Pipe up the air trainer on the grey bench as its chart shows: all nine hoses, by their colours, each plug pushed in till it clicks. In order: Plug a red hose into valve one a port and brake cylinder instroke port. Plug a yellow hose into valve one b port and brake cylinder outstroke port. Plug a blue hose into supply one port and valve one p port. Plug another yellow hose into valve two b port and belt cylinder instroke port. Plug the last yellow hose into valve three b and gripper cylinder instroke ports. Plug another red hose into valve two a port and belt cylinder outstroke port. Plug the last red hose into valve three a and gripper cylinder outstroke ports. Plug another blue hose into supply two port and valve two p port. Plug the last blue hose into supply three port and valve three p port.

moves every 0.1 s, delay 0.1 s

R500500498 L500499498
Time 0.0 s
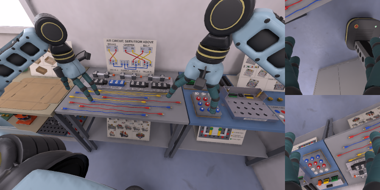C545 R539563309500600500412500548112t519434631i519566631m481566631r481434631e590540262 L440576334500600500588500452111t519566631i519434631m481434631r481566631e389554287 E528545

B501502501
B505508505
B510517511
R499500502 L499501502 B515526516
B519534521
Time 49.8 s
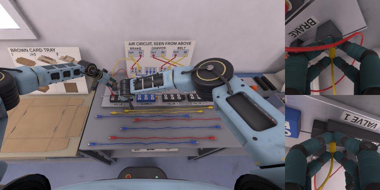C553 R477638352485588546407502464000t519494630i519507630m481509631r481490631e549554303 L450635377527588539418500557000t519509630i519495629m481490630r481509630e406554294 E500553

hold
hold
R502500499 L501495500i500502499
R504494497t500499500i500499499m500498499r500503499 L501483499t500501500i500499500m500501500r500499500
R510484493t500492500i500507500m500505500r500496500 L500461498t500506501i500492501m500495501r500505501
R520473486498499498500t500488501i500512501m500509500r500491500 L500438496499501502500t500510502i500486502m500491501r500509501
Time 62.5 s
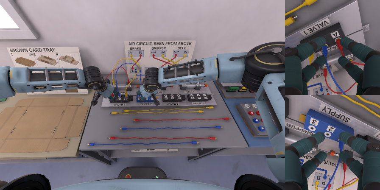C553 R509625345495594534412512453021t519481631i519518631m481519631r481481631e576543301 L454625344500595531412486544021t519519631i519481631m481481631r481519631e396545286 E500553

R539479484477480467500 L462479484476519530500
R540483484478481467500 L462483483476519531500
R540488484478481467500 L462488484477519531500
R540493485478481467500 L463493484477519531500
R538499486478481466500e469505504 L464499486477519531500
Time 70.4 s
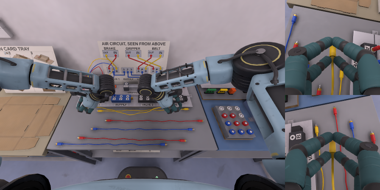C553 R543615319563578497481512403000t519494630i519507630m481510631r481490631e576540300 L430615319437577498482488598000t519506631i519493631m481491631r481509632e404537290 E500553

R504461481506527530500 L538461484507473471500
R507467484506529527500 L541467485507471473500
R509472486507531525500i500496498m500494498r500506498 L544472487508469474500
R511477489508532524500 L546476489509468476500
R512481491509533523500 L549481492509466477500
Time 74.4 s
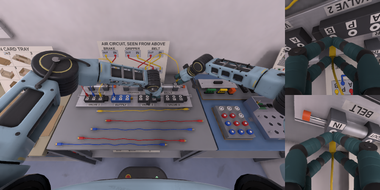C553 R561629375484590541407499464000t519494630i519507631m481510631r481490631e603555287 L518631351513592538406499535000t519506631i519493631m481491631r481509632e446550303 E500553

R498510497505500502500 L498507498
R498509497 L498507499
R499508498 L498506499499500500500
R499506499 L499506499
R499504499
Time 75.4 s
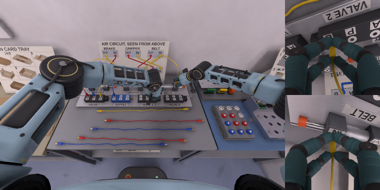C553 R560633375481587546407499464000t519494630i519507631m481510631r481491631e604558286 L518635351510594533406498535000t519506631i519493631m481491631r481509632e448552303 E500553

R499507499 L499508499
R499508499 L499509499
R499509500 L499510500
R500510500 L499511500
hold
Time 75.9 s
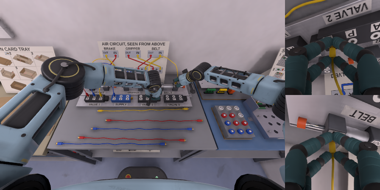C553 R560634375481586547407499464000t519494630i519507631m481510631r481491630e604559287 L518636351511594534406498535000t519506631i519493631m481491631r481509631e449553304 E500553

hold
hold
hold
R499496499 L498501499
R499485499t500499500i500500499m500498499r500501499 L497495497t500500499i500502498m500502498r500497498
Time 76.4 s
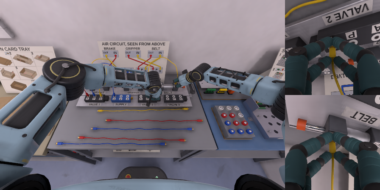C553 R560635375481586547407499464000t519494630i519507631m481510631r481491630e604559287 L518637351511594534406498535000t519506631i519493631m481491631r481509631e449554304 E500553

R500463499t500492500i500507500m500505500r500495500e506481498 L491485493t500508500i500493500m500495500r500504500
R500440498499499498500t500488500i500512500m500509500r500491500 L483475487499501502500t500513500i500488500m500490500r500510500
R501425493496493490500t500489501i500511501m500510501r500490501 L471467483497508509500t500512500i500488500m500490500r500510500
R502421489493485480500 L460465481493516518500i500492500m500493500
R504428487490479471500t500497500m500503500 L450468483490522526500m500497500
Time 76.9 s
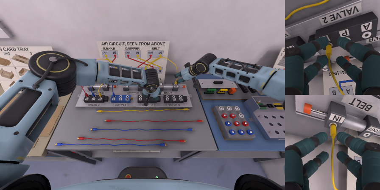C553 R560621374483588545407502462016t519483631i519516631m481516631r481484631e606552284 L513631347509594532407496537016t519517631i519484631m481483631r481516631e443548303 E500553

R505437484489476467500i500502500e482463512 L443472485489526530500
R506450480488475465500e479466513 L437477487488527532500
R506460476487474464500e480470510 L434481487488527532500
R505472472487474464500e481476509 L431485488488527533500
R505483469488474464500e483481508 L430489489488528533500
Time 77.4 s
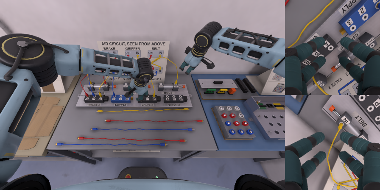C553 R564597367510594531431529434023t519480631i519519631m481519631r481481631e602538287 L491620341481596521431472567022t519520631i519481631m481480631r481519631e436538302 E500553

R505497467488474464500e484484507 L431494490488528533500
R505508465488474463500e485489507 L431498490488527533500
R505520463488475463500 L434503491489527533500
R504530461488475464500 L436508491489527533500e492502499
R502542460487475464500 L441514491489528533500e493515502
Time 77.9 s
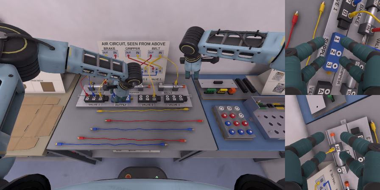C553 R567596355545585527477540411023t519480631i519520631m481519631r481481631e597532289 L464618338449583521477463590023t519520631i519481631m481480631r481519631e431533300 E500553

R502551459487474464500 L446520490488528533500e492521503
R500561461488474464500 L453526491489528533500e501526505
R499568463488474465500 L461532491489528533500e506534506
R498573469489475466500 L472538491489527532500e515542507
R497573475489477469500 L481541492490525529500
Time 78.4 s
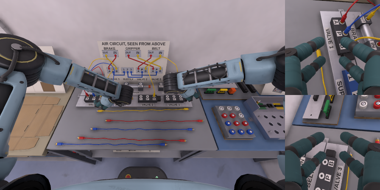C553 R568617340571560535527523406023t519480631i519520631m481519631r481481631e586539297 L442626335427559535527479594023t519520631i519481631m481480631r481519631e429540301 E500553

R497561482492482476500 L490538493493520522500e516543503
R497545489495488485500 L496531495495513515500e510535500
R498526494 L499519496498507508500e505525499
R499512497499497497500 Le502512499
hold
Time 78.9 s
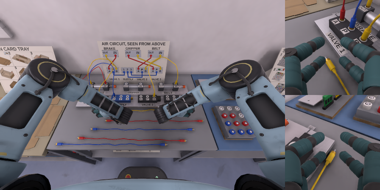C553 R567639333578541547551501414023t519480631i519520631m481519631r481481631e571556301 L437639334423541548553500585023t519520631i519481631m481480631r481519631e435555302 E500553

L500501499500501500500
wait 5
R501500499
hold
hold
hold
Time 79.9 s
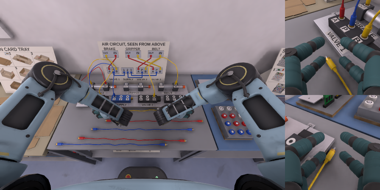C553 R567641333578540548552500415023t519480631i519520631m481519631r481481631e570557301 L437641334423540549554500584023t519520631i519481631m481480631r481519631e435557303 E500553

R501504499 L501504499
R501508500e504510498 L502509499
R501513500e502514498 L502515499e502517498
R501516500 L502518499e499521497
R500516498 L501517498e499519497
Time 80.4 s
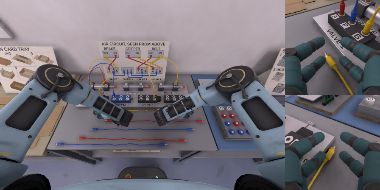C553 R568643334578540548552500415023t519480631i519520631m481519631r481481631e571559301 L438643334423540549554500584023t519520631i519481631m481480631r481519631e435559302 E500553

R499512495500501501500 L500513496500499500500e500515497
R499508490500505501500 L500508492500495500500
R499504486500509501500 L501504488500491500500
R499503483500511500500 L502502486500488500500
R498501482499512500500 L503500485500488500500
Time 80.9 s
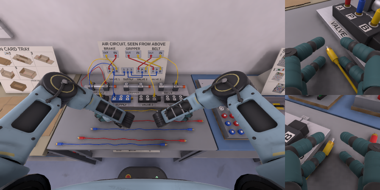C553 R568647331580541543547501412023t519480631i519520631m481519631r481479631e570564301 L438648331420540544549500587023t519520631i519481631m481480631r481519631e436565301 E500553

R499501484499513499500r500502500 L503499487500487500500
R499500487499514499500 L502497490500486501500
R499498492500516497500r500505499 L502496494501484502500
R498496497500519497500r500506499 L502495499501482503500
R498495501500520496500r500506499 L503493502501480504500
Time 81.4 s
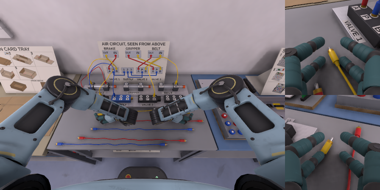C553 R567647326588539527530500405023t519480631i519520631m481519631r481478632e568567300 L439647327412539528531500595023t519520631i519481631m481480631r481520631e437568301 E500553

R497494504501521496500 L503493504501480504500e518509498
R497494504501518496500 L503493504501482504500e519507498
R497493504501514497500r500499500 L503493504501486503500
Rr500498500
R499497501500504499500 L501497501500496501500
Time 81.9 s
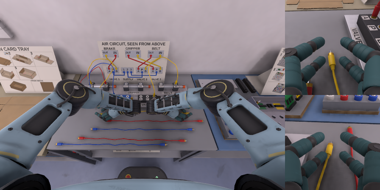C553 R566645327594535505505500400023t519480631i519520631m481519631r481482631e563571299 L440645328406534506506500600023t519520631i519481631m481480631r481520631e443571300 E500553

R499499500500502500500
R500499499r500499500 L500499499
hold
R500499499
hold
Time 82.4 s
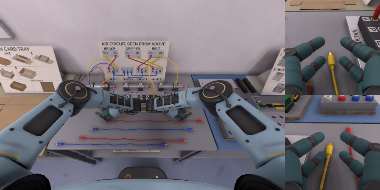C553 R566644327594534502502500400023t519480631i519520631m481519631r481481631e562572299 L440644328406534504504500600023t519520631i519481631m481480631r481520631e444572299 E500553

R501500501500501500500t500504500i500495500m500496500r500504500 L501500499500499500500t500499500i500501500m500502500r500499500
R502502503500505500500 L502501499501496500500t500497499i500506498m500506498r500494498
R503504504500508500500t500501500i500498500m500498500r500502500 L504504499501493500500t500499500i500501500m500501500r500499500
R504507504501512500500t500503499i500494498m500494498r500506498 L505507499501491499500t500497500i500505499m500505499r500495499
R503509501501511500500t500501500i500497499m500497499r500503499 L504509499500492499500t500497501i500501501m500501501r500499501
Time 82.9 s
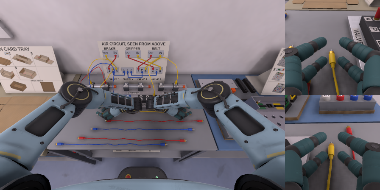C553 R566645328594534496496500400016t519483631i519516631m481516631r481484631e561573298 L441645328406534499499500600018t519518630i519483630m481483630r481517630e446573299 E500553

R502507497t500504499i500495498m500495498r500505498 L502507499t500498500i500503500m500503500r500497500
R500505494500503500500r500503499 L501505499t500499500i500500501m500500501r500500501
R499503494t500501500i500500501m500499500r500500501 L500503499t500497499i500504499m500504499r500496499
R499503495t500498501i500503502m500503502r500497502 Lt500499500i500500501m500499500r500500501
Rt500498501
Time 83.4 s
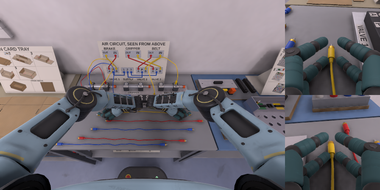C553 R567648327593534489488500401009t519487630i519512630m481512629r481488630e559577297 L442648328406534494494500600011t519514631i519486630m481487631r481514630e449576297 E500553

L500501499t500501501i500498501
Lr500501500
Rt500504500i500495500m500495500r500505500 Lt500495500i500505500m500504500r500495500
hold
Rt500504500i500495500m500495500 Lt500494500i500506500r500495500
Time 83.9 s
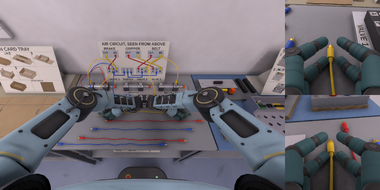C553 R567648327593534489488500401009t519487631i519512631m481513631r481487631e558577297 L442648329406535494494500600009t519512631i519487631m481487631r481513631e449577297 E500553

Rt500504500i500495500m500495500r500505500 Lt500495500i500506500m500504501r500494500
Rt500504500i500495500m500495500r500505500 Lt500495500i500505500m500504500r500494499
Rt500504500i500495500m500499500r500501500 Lt500496500i500505500m500505500r500493499
R501500499t500505500m500500499r500500499 Lt500498499i500504498m500504498r500494498
Rt500505500i500494500 Lt500498498i500505497m500505497r500494497
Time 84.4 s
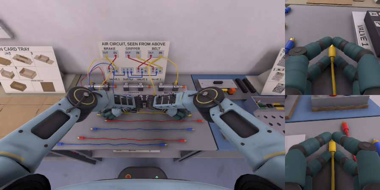C553 R567648327593534489488500401000t519492631i519506632m481510632r481490632e558577297 L442648329406534494494500600000t519506632i519493632m481490632r481510632e449577297 E500553

Rt500506500 Lt500495498i500508497m500508497r500491497
Rt500506500 Lr500491496
Rt500504497i500493496m500495498r500505498
Rt500504497i500491495m500494498r500506498 Lt500495498i500507497
Rt500506497i500489495m500492498r500508498
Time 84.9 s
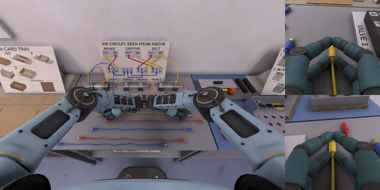C553 R567648327593534489488500401000t519494632i519506633m481510631r481490631e558577297 L442648329406534494494500600000t519506631i519494632m481490631r481509632e449577297 E500553

R500497499m500492498r500508498 L499498499
R500490499 L499491498
R500479498501500502500t500507497m500492497r500508497 L500479498501500498500
R498459494505500508500e532461512 L502459494505499492500
R495442489509501516500e546438513 L505442490508499483500e454439516
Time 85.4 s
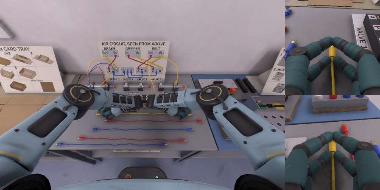C553 R567645327593536489489500401000t519494632i519506633m481509632r481491632e560575297 L442645328407536495494499600000t519506631i519494632m481490631r481509632e447574298 E500553

R492432484511504525500i500489495e555424507 L508432484510496474500e445424511
R489429479511507530500 L511429479511493469500
R488433476510512533500e558433485 L515434476510487466500r500491497e443431490
R488440476509517533500e557448477 L518440476509483466500
R489448478508521532500e554462472 L522448478508479467500
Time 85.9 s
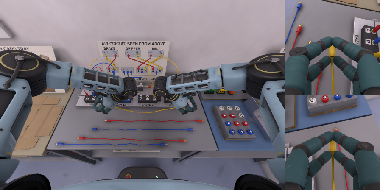C553 R563620320573568492480510403000t519495632i519506633m481509632r481491632e582548299 L446620322427568496484489598000t519506631i519494632m481490632r481509632e426548301 E500553

R491455480508524530500 L525455479507476469500
R493461483509527528500 L527462482507473471500
R494467484509529526500 L529468484508471473500
R495473487511530524500 L530473487510469475500
R496478489512530523500 L532477489511468477500
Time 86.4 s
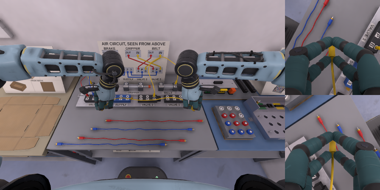C553 R559604313536592484445507416000t519495632i519506633m481509632r481491632e602538287 L457605314464592487449492585000t519506631i519494632m481490632r481509632e409537294 E500553

R497482492512531522500 L533482492511467478500
R497486495511532521500 L534486497510467478500
R498491502510533521500 L536491510509467478500
R500495511510532520500 L538495526508467479500
R503498521510527518500 L538498544509472481500
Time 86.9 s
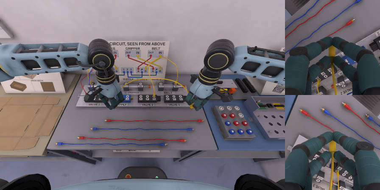C553 R556598312502600492414497448000t519495632i519506633m481509632r481491632e616540273 L471599314497600493416501554000t519506631i519494632m481490632r481509632e402536289 E500553

R507501528511521514500 L537500559511478485500
R509505534513513509500 L533501570513486490500
R511510537515506505500 L529502575515493494500
R512517539516502502500 L526503578516497497500
R511524540517500500500 L524505579517499498500
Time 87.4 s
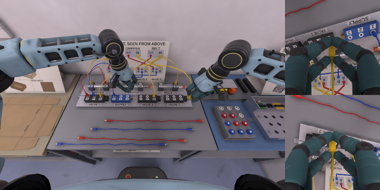C553 R559600325486598510406489468000t519495632i519506633m481509632r481491632e621543265 L485599339513599509406510534000t519506631i519494632m481490632r481509632e410539295 E500553

R511531541517500499500 L523513578518500499500
R509536542518500499500 L521524574519500499500
R508543543518499500500e495511510 L519539565519500499500
R507548540517499500500 L516551552518500500500
R504548532513499499500 L510557533514500500500
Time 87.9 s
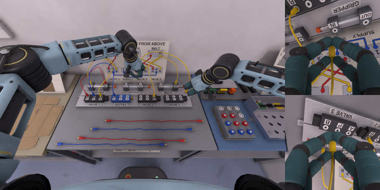C553 R563614342485594531406496467000t519495632i519506633m481509632r481491632e620547267 L494608369515594530406504535000t519506631i519494632m481490632r481509632e427544302 E500553

R502545520 L505556517510500500500
R500534510 L501545506
R499523503 L499532501
R499512500 L499518499
R499506499501500500500
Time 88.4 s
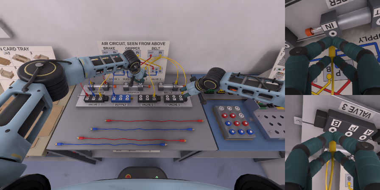C553 R564629350486591539406500466000t519495632i519506633m481509632r481491632e617552271 L497626375515591539406500535000t519506631i519494632m481490632r481509632e435555302 E500553

hold
R499500499
hold
hold
L499499498
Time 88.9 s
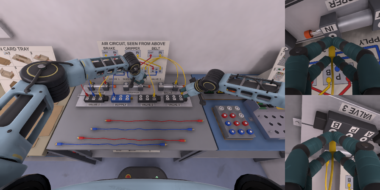C553 R564630350486591540406500466000t519495632i519506633m481509632r481491632e617553272 L497627376515591540406500535000t519506631i519494632m481490632r481509632e435556303 E500553

hold
R498499499
hold
hold
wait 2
R499502498502500500500 L498503499501500499500
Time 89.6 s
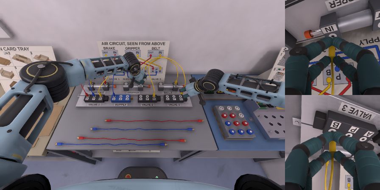C553 R564630350486591540406500466000t519495632i519506633m481509632r481491632e617553272 L497627375515591540406500535000t519506631i519494632m481490632r481509632e435556303 E500553

R499506498503500501500 L498506498502500499500
R499509498504500501500 L497510498503500498500
R499510498504500501500 L497511498503500498500
R500510498 L498511498
R499509499 L499509498
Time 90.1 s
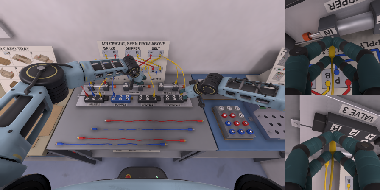C553 R564633350485589543406501466000t519495632i519506633m481509632r481491632e617554271 L496630375516589542406500535000t519506631i519494632m481490632r481509632e434557302 E500553

R500508499 L499507499501500500500
R499506499 L499506499
hold
hold
hold
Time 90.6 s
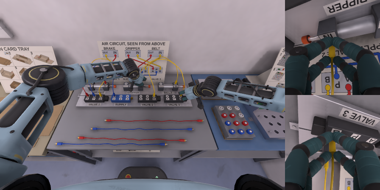C553 R564635350485588544406501466000t519495632i519506633m481509631r481491631e617555272 L496633376516589544406500535000t519506631i519494632m481490632r481508632e434559303 E500553

R500504500 L499505499
R500506500 L499506499
R500508500 L499508499
R500509499 L499509499
R500510500 L500510499
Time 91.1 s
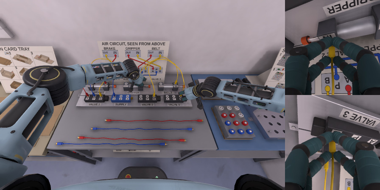C553 R564636351484588545406501466000t519495632i519506633m481509631r481491631e617556273 L496634376517588544406500535000t519506631i519494632m481490631r481508632e434560303 E500553

R500511500 L500511500
hold
hold
hold
L499507500
R499504499t500506498i500490496m500494498r500507498 L499503500t500496498i500506497m500507497r500493497
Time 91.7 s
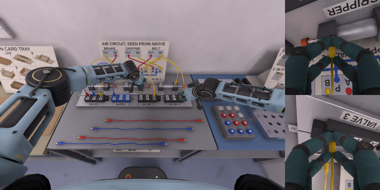C553 R564637351484588545406501466000t519495632i519506633m481509631r481491631e617556273 L496635377517588544406500535000t519506631i519494632m481490631r481508632e435561303 E500553

R500499498t500499498i500498497m500499499r500501499 L499494500t500502499i500500498m500501498r500499498e500493501
R501491495t500490499i500508498m500507500r500494500 L498479499t500510500i500491500m500494500r500507500e496484502
R504481490t500487499i500513498m500510500r500490500 L497455498t500513500i500487500m500491500r500511500
R507470483497498496500t500489500m500510500r500490500 L493432494497502504500m500491500r500511500
R510463476491492487500i500508500m500506500r500494500 L487419488491508513500m500495500r500507500
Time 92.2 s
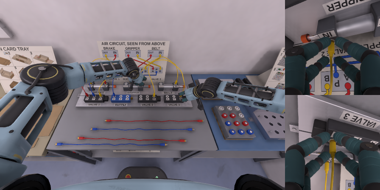C553 R564636348485588544406501466008t519487631i519511631m481514631r481486631e618555270 L496630375516589543406500535010t519514631i519487631m481486631r481513631e433556302 E500553

R513463474484486477500 L481418482485514522500
R516466475479482471500 L475427476479518529500t500501500r500501500
R516471475476480467500e484478525 L470439469476520532500e520475499
R516476475475480466500e479479529 L466454462475521534500e523472498
R516481474475480465500e476482531 L462469455475521535500
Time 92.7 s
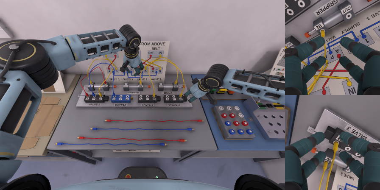C553 R571623339505597526416517449022t519481631i519519631m481520631r481481631e618549271 L488601369496597525416483552023t519519631i519480631m481481631r481520631e434541302 E500553

R515486474475480465500e473487532 L459485449475521535500
R515492474475479465500e468490534 L458500444475521535500
R513500475475479464500 L458517441475520536500e506494499
R511507476475479464500 L458531439475520536500e508501501
R509514476476480465500 L461545439475520535500
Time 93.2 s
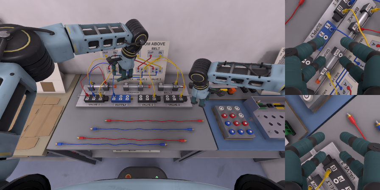C553 R578618329546589501446528421022t519481631i519519631m481520631r481481631e608543282 L472596349455589502447472580023t519520631i519480631m481481631r481520631e437534301 E500553

R507521476477481466500 L464556440476519534500
R505527478478481467500 L470565443477519533500
R503534480478481469500 L476572449478518532500
R500540483479482471500 L484577457478518530500
R499542486482484474500 L491573467481516526500
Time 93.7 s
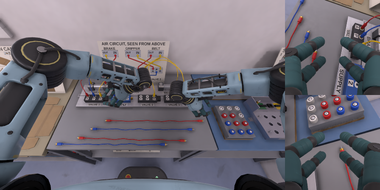C553 R582626320581558494481516403022t519481631i519519631m481520631r481481631e592549295 L458617326419558495483484597023t519520631i519480631m481481631r481520631e443544303 E500553

R498537491487488481500 L496559478487512519500
R497527494492492489500 L499541486492508511500
R498516496 L500523493
R499507498499498498500
hold
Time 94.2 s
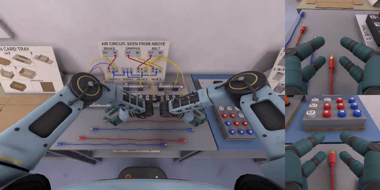C553 R582639316594535499499500400022t519481631i519519631m481520631r481481631e578563299 L455639318406534500500500600023t519520631i519480631m481481631r481520631e456565300 E500553

L499501499
hold
R499499499
hold
Rt500504500i500497500m500497500r500504500 Lt500496500i500504500m500504500r500496500
R499502499t500503499i500496499m500496499r500504499 L500502499t500497499i500505499m500504499r500496499
R499506499500501500500t500502500i500498500m500498500r500502500 L500506499500500501500t500498500i500503500m500502500r500497500
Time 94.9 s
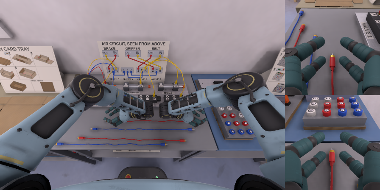C553 R582640316594534500500500400021t519481631i519519631m481519631r481481631e577564299 L455640318406535501501500600022t519519631i519481631m481481631r481519631e457565300 E500553

R498512500t500502499i500497499m500497499r500503499 L501512499t500498500i500504499m500503499r500496499
R498516500t500501500i500499500m500499500r500501500 L501517499i500501500m500501500r500499500
R498517500t500502499i500497499m500497499r500503499 L501518499t500498499i500504499m500503499r500497499
R499515499t500503500i500496499m500495499r500505499 L500516499t500499500i500500501m500500501r500500501
R499511499t500500501i500500501m500499501r500500501 L499511499t500498499i500503499m500503499r500497499
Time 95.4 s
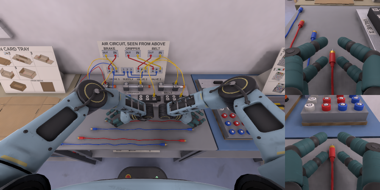C553 R581645317594534499498500400014t519485630i519515630m481516630r481485630e575567298 L455645318406533500501500600013t519515631i519486631m481485630r481515631e459570298 E500553

R499507499t500501500i500498500m500498500r500502500 L499508499t500497500i500504499m500504499r500496499
Rt500499500i500502501m500502501r500498501 Lt500501500i500499500m500499500r500501500
Rt500499500 Lt500502501m500498501
R500500499 Lt500502501
Rt500502500i500498500m500497500r500503500 Lt500498501i500502501m500501501r500498501
